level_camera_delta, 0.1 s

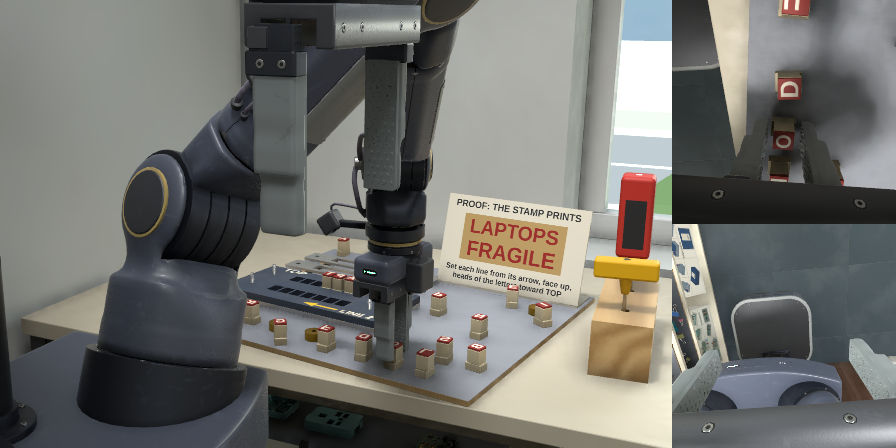R 2 89 448, 0 100 0, -43 0 -90, 110. L 71 391 982, 0 100 0, 55 0 84, 27. Base. Camera 427, 0 24 97, 100 -1 0

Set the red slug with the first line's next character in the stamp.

R500500500 L500500500500500500480
